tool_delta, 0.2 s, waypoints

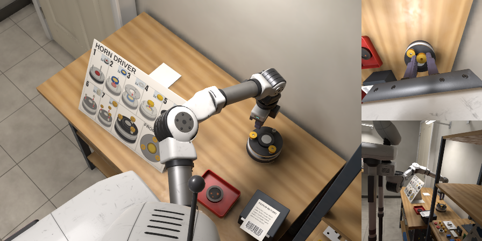R 249 1263 764, -1 100 0, 54 0 84, 24. Base. Camera 2195, -1 85 52, 100 1 0

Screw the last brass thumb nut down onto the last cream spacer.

R462523510499500478497 B500500500
